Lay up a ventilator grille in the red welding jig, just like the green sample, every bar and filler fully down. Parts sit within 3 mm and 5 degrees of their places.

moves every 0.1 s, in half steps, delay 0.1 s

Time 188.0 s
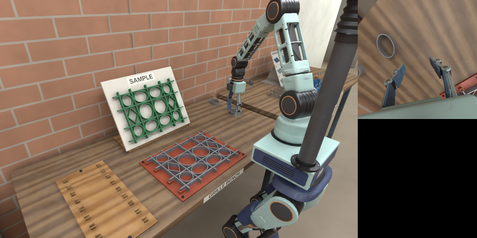C529 R581645546500600499527499404079e598513486

R543504603503510500500
R538508593503508500500
R529516570503506500500
R518524545
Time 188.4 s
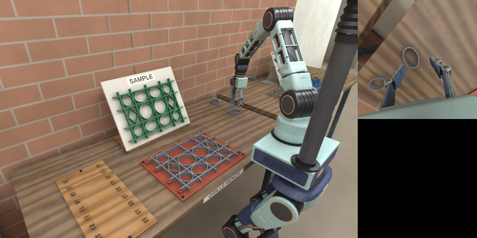C529 R589646564500600499521499402079e600520496

R507516521
R503504506
hold
hold
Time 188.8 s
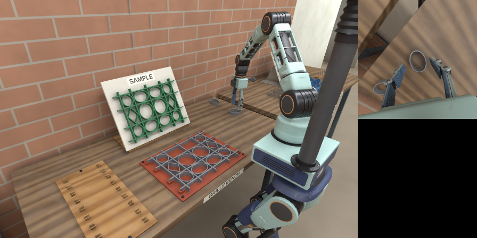C529 R591649568500600500520500402079e601524501

R496516499
R494530497
R496534496
R499526499
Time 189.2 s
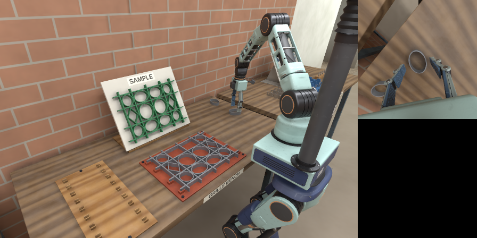C529 R590654568500600500520500402079e600526502

R500516497
R500504500500502500469
R500500500
R500500500500500500500
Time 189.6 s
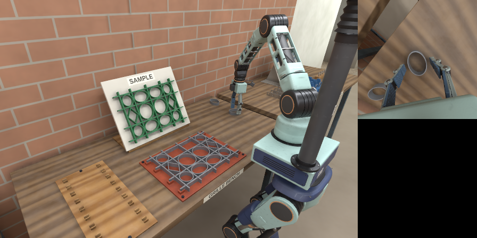C529 R590656568500600500520500402070e600527503

hold
hold
hold
R500496500
R500472500
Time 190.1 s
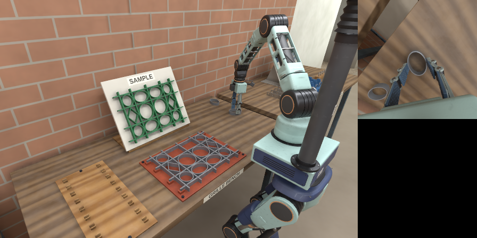C529 R590656567500600500520500402057e600527503

R496446493
R473440465500496500500
R447450434500494500500
R428468414499490499500
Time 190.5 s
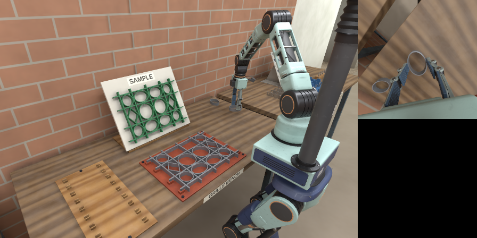C529 R586646563500600500522500402057e599518494

R422486405499488499500
R421498404499486501500
R421500404499484501500
R421500401497482500500
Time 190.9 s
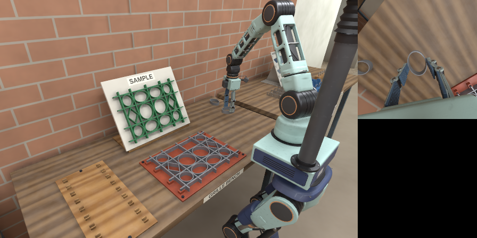C529 R569643542500600501531501405057e594511482

R421500401499482499500
R421500401500482500500
R419500402499480501500
R421500404499480501500e472492462
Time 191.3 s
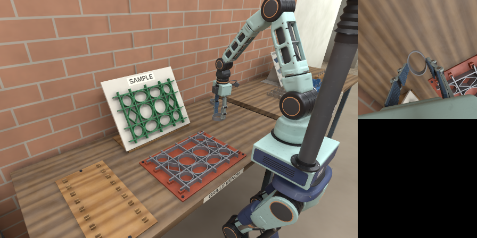C529 R552643520501600501544501410057e588508472

R419500402499480501500e470494462
R421498401499482501500
R422498402497484500500
R423500404497484500500
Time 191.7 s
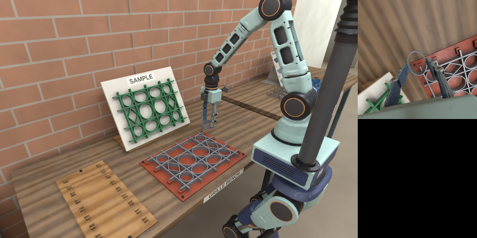C529 R535643499500600501556500417057e582507465

R422502402499484501500
R425504408499488501500
R432508418499490501500
R449516440
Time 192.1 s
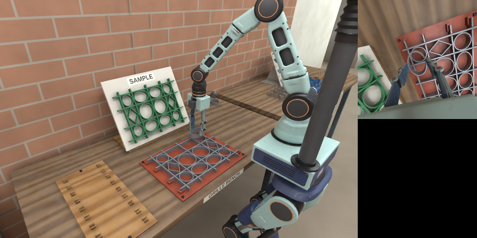C529 R518644479501600500564500423057e574509460

R470520459499496501500
R486514483
hold
hold
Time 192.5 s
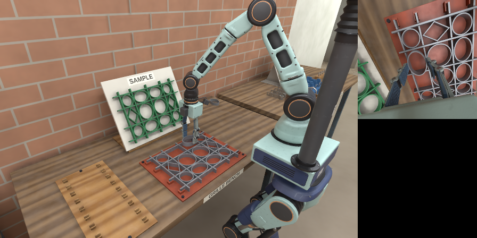C529 R512647471500600500567500425057e570511459

hold
R501500499
R501504499
R501508499503500500500
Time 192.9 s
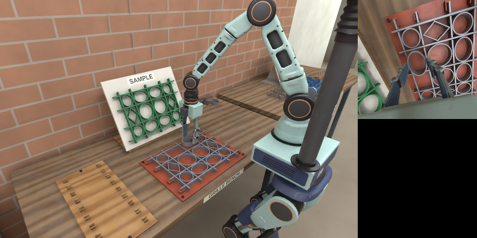C529 R513647471500600499566500425057e569511459

R501508499
R500508497
R500508500
R500508500
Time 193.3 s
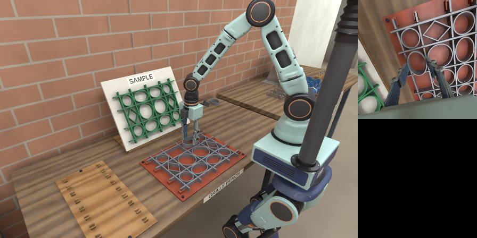C529 R513649471500600501566501425057e568512458

R500508500
R500510500
R500508500
R500508500
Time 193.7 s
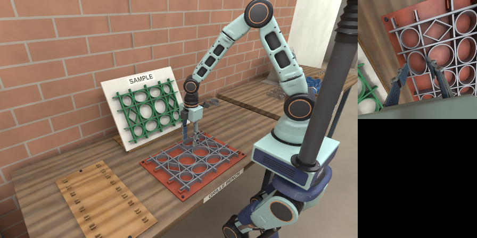C529 R513651471500600501566501425057e567513459

hold
hold
hold
R500500500500500500516
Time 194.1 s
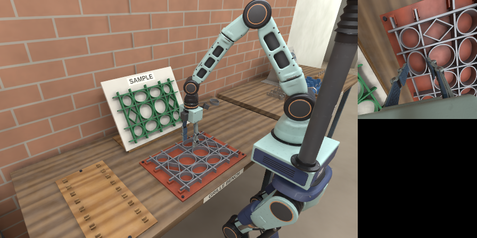C529 R513652471500600501566501425057e566513459

hold
hold
hold
R500496503500500500506
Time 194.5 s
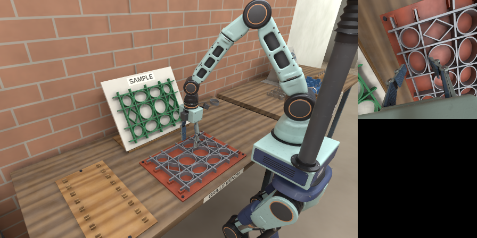C529 R513652471500600501566501425073e566513459

R506476514500502500500
R513458532500506500500
R525464566499514501500
R536480598499524501500
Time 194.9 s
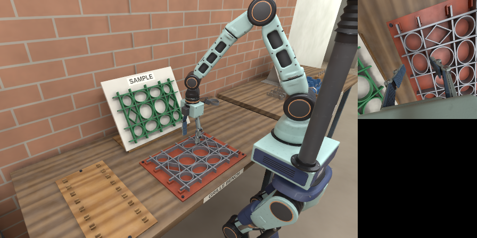C529 R516646479499600501562501422079e572510461

R543494614497534500500
R544498618500540500500
R546500619500544500500
R546500619501548501500
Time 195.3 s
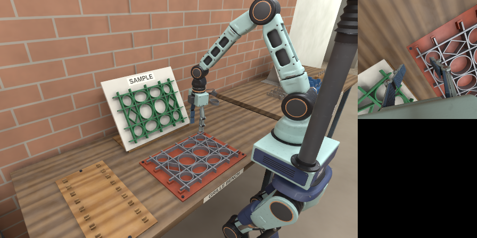C529 R524645500499600500542500409079e576511467

R546500622500552503500
R546500619500554503500
R544500618501556501500e498522540
R544500618501558501500e495526540
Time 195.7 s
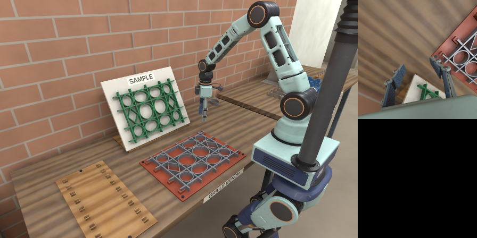C529 R535645530497600500498500400079e578516480

R544500618501558501500
R546500619503556503500
R544500621503556503500
R544500618501554501500
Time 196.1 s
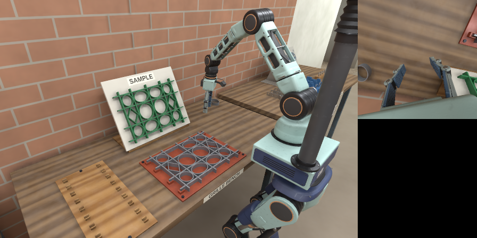C529 R544645556496600502456500410079e578523490

R544502618501552501500
R544502621503550503500
R544500621504548501500
R546500619504544501500
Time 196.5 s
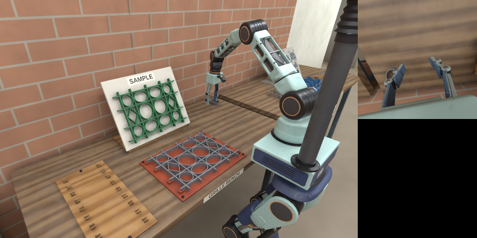C529 R554645582496600504425500434079e579536504

R542504612504536501500
R539508604504528501500
R527516579503520500500
R518522553503512500500
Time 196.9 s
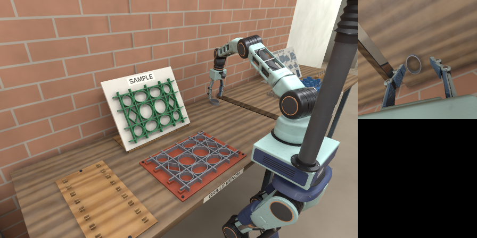C529 R562647603497600505412500452079e583555516

R508516527
hold
hold
hold
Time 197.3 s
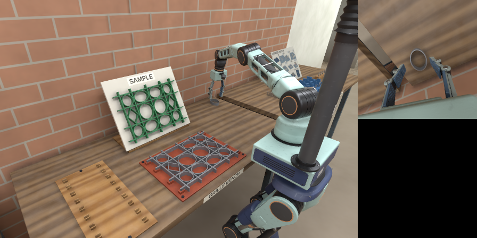C529 R563649607497600506411500454079e584559519

hold
hold
R497516500
R494532500
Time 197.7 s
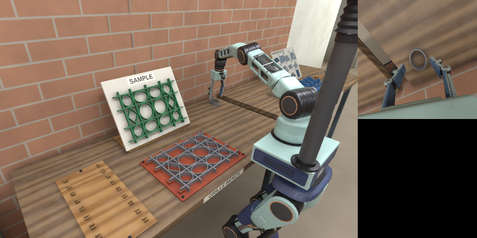C529 R563649607497600506411500454079e584559518

R494536500
R497528497
R500516497
R500504500500500500469
